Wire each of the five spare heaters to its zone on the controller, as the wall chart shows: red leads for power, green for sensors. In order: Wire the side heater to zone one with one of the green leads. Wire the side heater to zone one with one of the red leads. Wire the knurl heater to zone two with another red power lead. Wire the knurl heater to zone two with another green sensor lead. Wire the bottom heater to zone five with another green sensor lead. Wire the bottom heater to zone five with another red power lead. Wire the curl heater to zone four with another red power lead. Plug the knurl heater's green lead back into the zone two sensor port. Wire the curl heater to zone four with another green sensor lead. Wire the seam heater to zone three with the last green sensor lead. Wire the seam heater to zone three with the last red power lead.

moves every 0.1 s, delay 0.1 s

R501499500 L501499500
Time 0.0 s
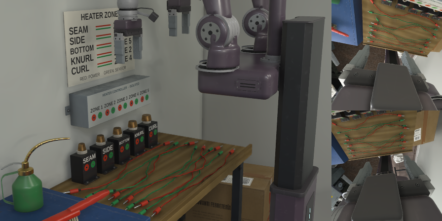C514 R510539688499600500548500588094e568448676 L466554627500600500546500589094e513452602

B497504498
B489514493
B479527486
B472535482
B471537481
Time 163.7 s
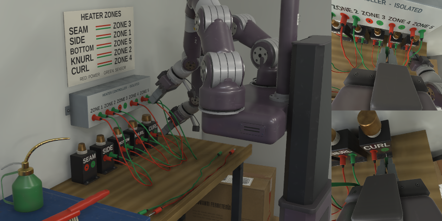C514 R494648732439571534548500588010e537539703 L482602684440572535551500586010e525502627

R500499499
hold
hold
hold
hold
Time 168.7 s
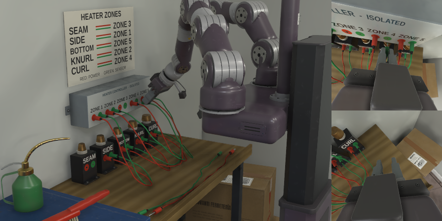C514 R536628726464570561587500550028e549520700 L475607702440572536551500586010e521514636

L495497500
L493497501
L493498502
L492499503
L491499504501500501500
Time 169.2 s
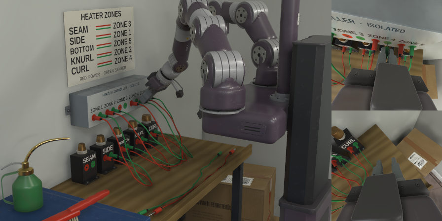C514 R536628726464570561587500550028e549520700 L472606703440572535550500586010e519515636

L491498505
L492497504
L494497503
hold
hold
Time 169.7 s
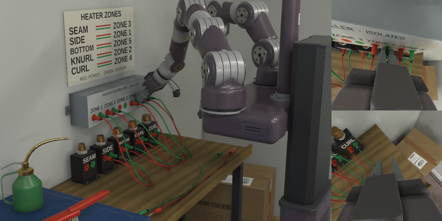C514 R536628726464570561587501550028e549520700 L469606704440572535550500586010e518516637

L499498500
L501499499501500500500
L502499499500500500500
hold
hold
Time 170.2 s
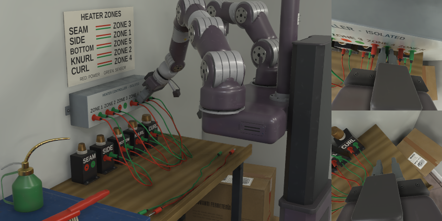C514 R535628726464571561586500550028e549520700 L469606704440572535550500587010e518516637

hold
L501499499500501500518
hold
L502498497
L504497495
R501500497500501500500 L509492492500499500500
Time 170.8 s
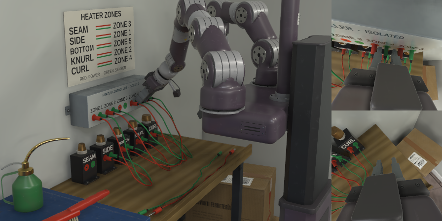C514 R536628726464571561587501550028e549520700 L470606704440572535551500586028e518515636

R502500496500503500500 L515488488500498500500
R502501495500504500500 L522486480501495500500
R503502493500505500500 L526486471501491500500
R505504490500507500500 L524489460500486501500
R506505489500510500500 L518494450500483501500
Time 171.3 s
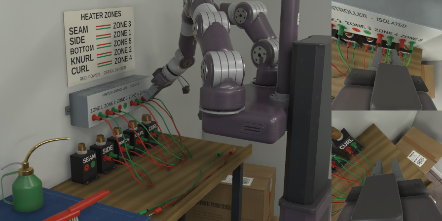C514 R537629724468571563590501544028e544522697 L480600694437571530542499591028e527505631

R505505488501511499500 L505500445499482501500
R505505487501511499500 L493505443499483500500
R506506487500511500500 L485508443500484500500
R506506488500511500500 L482509444500484500500
R507506487500511500500 L481510444499485500500
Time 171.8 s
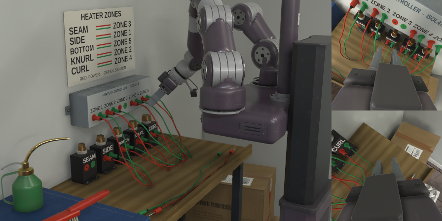C514 R539633717482571568597501525028e534527688 L479602665430571510513499599028e526501626

R507506487500511500500 L481510445499485500500
R506506487500511500500 L481510445499485500500
R506506486500511500500 L481511446499486500500
R506506486500510499500 L484513445500486501500
R506506487500510499500 L487515444500485501500
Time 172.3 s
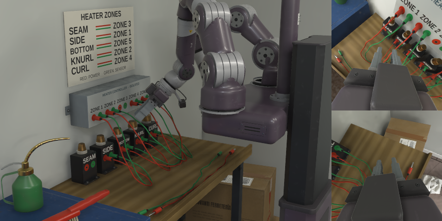C514 R543637711496571570600501504028e525531677 L468608637431571491487500599028e516502622

R507506487500511500500 L492517445500486500500e479510498
R507506488500511500500 L497519446500486500500e479514500
R506507489500511500500 L503522448499487500500e481519502
R506508489500511500500 L509525450499488500500
R507509490500511500500 L515527453500489500500
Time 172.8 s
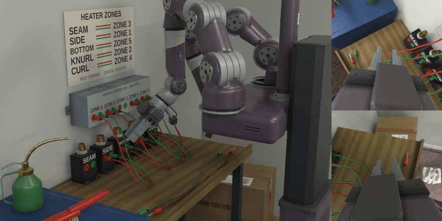C514 R546641704511571570599501484028e520535668 L466619608435571474463500593028e505511622

R506509491500511500500 L519528456500489500500
R506510493500511500500 L521530457500489500500
R506512496500510500500 L520531459500490500500
R506514499500510500500 L516531464500490500500
R506515501500510500500 L513531469500490500500
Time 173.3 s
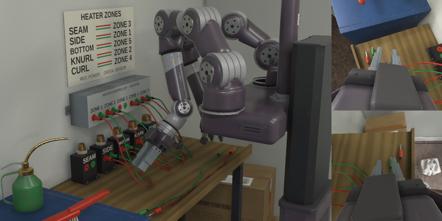C514 R549647701525571566593501464028e517541666 L476636585441571461445500583028e499531624

R505514502500508500500 L508533477500490500500
R504511503500506500500 L503534484500489500500
R503508502499505500500 L501527489500491500500
R502504500 L500518494500494499500
R502501500500501500500 L500509497
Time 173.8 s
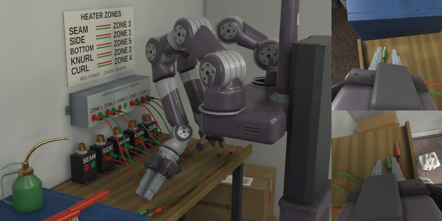C514 R550654702534571562588500452028e517546670 L477654575450571450430500571028e493548623

hold
hold
L501499500
hold
hold
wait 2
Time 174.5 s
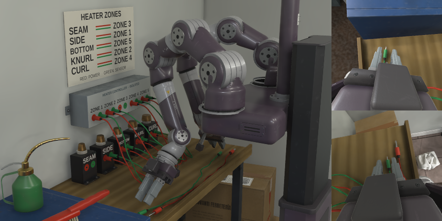C514 R551654702534571562588500452028e517546670 L477654575450571450430500571028e492548622

hold
L501499500
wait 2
R501505499500499500492 L501505500500499501490
R501511499500498500500 L502511501500498501500
R501512499 L501512501500498501500
R501511499 L501511500
R501510499 L501510499
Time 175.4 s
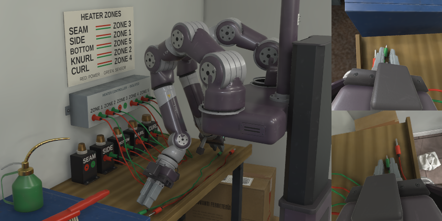C514 R551658702533571563589500454020e517551670 L478659575451570449428500569018e493554623

R501508499 L501508499
R502504499 L501505500
R501501499
hold
R500499500500500501480 L500499499501500500482
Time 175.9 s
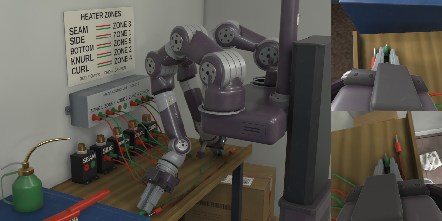C514 R551661702533571563589500454020e517554669 L478662576451570449428500569018e493556623

hold
L501499499500500500500
hold
hold
hold
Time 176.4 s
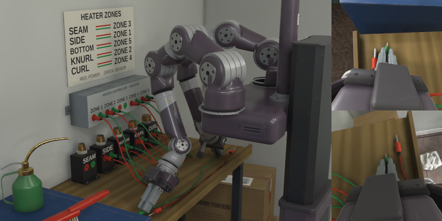C514 R551661702532571563589501454010e517554670 L478662575451571449428499569009e493556623

R500493498 L501492501
R499486497 L502484504500501500500
R497477496500498500500 L500477508500505500500
R494470495500495500500 L498474512500509500500
R490466496501490499500 L494477516500513500500
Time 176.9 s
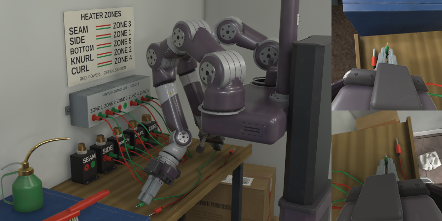C514 R548650700528571564591501459010e517544667 L477652580446571455435499576009e496547625

R486465498501486499500 L491483518500517500500
R483465498500484500500 L490486518500519501500
R483465498500483500500 L491487518500519501500
R483466498501483500500 L491487519500519500500
R482467497501483500500 L491487519500519500500
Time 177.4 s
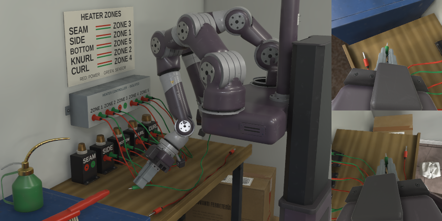C514 R539632699508571570599501488010e520525661 L472644590434571476466500594009e498539624

R479468495500482500500 L492487518500519500500
R477470493500482500500 L492487519500519500500
R474473491501483500500 L492487519501518500500
R471475489501483500500 L492487519501518500500
R469476487500483500500 L492487519500519500500
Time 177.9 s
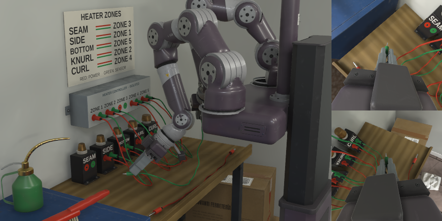C514 R525617695485571569598500521010e527509655 L467637601430571501500500600009e495532619

R467478485500483500500 L492486519500519500500
R465480483500483500500 L492486519501519500500
R463482482499482500500 L492487520501519500500
R462483481499482501500 L487489523501519500500
R461484482500483501500 L480490525500518500500
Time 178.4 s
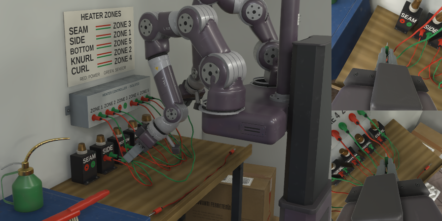C514 R507607686465571561587500549010e534498650 L462631611433571523532499595009e488524609

R460486484500483500500 L469496527500514500500
R460488486499483500500 L460501529500510500500
R460491489499483500500 L456505529500507500500
R462495493500484500500 L458507528501505499500
R464500499500486501500 L470514525501503499500
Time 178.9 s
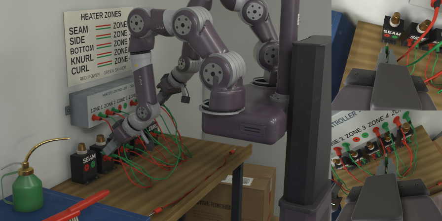C514 R484602680449571548568499573010e535495650 L441632627439571535549499587009e481523604

R465503505499488501500 L484521520500502500500
R467507509499488500500 L497528517
R470509511499489500500 L505530514
R477507509500492501500 L508525510
R486505506500495501500 L507518507
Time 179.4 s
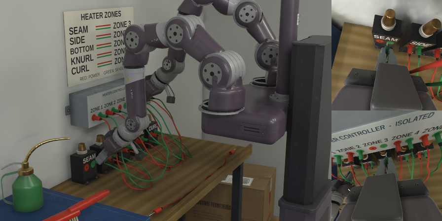C514 R467606684440571536551500586010e529501658 L438646636440571536551500586009e479536611

R494502503 L504509503
hold
L502500500
hold
hold
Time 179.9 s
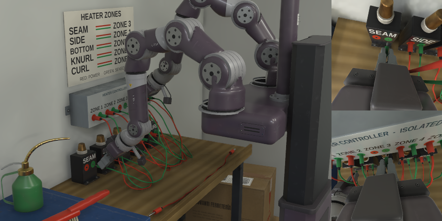C514 R465606685439571535550500587010e529503659 L438649637440571536551499586009e479539612

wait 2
L499498501
L497497503
L495497504499499501500
L494498504
L493499504500500501500
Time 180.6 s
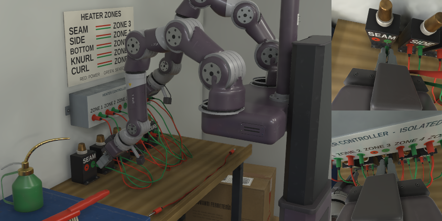C514 R465606685439571535550500587010e529503659 L436648638439571535550500586009e479539613

L491498505
L491498505501500501500
L492498505
hold
L495497503
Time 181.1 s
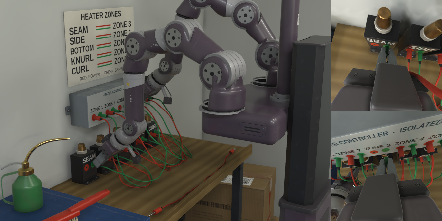C514 R465606685439571535550500587010e529503659 L434648640439571536551500586009e479540613

hold
hold
L498498501501500501500
L501499500500500500500
L502499499
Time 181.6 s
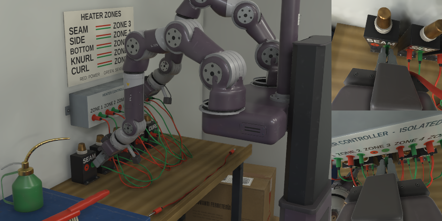C514 R465606685439571535550500587010e528503659 L434648640439571536551500586009e479539613

hold
R502499499
hold
hold
hold
R499498502 L501499500500500500519
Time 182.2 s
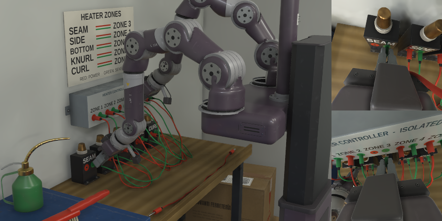C514 R465606685439571535550500587010e529503659 L434648640439571536551500586009e479539613

R497498504500499500500
R494498505
R491498506500500501500 L501498499
R490498506501500501500 L501497499
R488498507501500502500 L501498500
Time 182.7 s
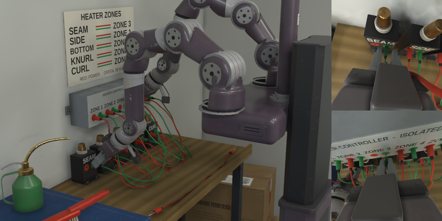C514 R462606687439571534549501587010e528504660 L434648639439571536551500586028e479539612

R493498504
R496498503
hold
hold
hold
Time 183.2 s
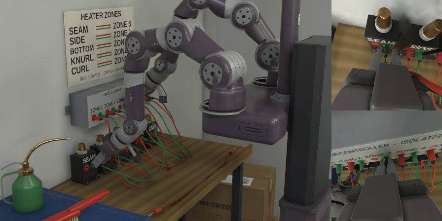C514 R461606688439571534549501587010e527504661 L434648639439571536551500586028e479539612

hold
hold
L500500501
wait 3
R499499501501500501500
R502499499500500500500
hold
hold
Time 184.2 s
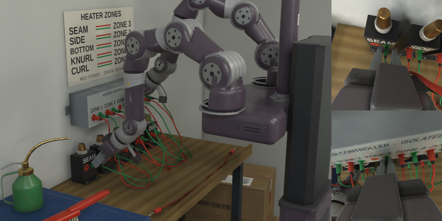C514 R461606688439571534549501587010e528504661 L434648640439571536551500586028e479539613

hold
R502500499500500500518 L505496497
L508492495
R503499499 L513489491
R505496498 L517487485
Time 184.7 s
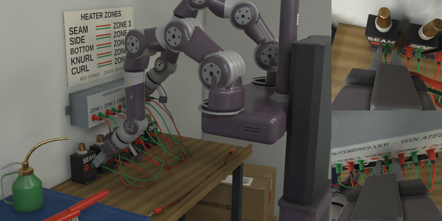C514 R461606688439571534549501587028e528504661 L436646638439571536551500586028e480536612

R511492495500501500500 L519486479500499500500
R517488492500502500500 L521487474500497500500
R526486491501505500500 L524487473500494500500
R535486492501509500500 L527487473500492500500
R540489496500514500500 L531486473500489500500
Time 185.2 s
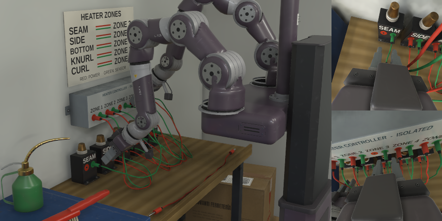C514 R470601684441571538554500584028e534497656 L447639626437571532545500589028e483528609

R542494502500517500500e508493493 L533486473500487500500e516492515
R540500510501519500500 L534487474500485501500
R535504517501519500500 L532489475500485501500
R531508522500519500500 L527493477499485500500
R529509525500519500500 L523497479499484500500
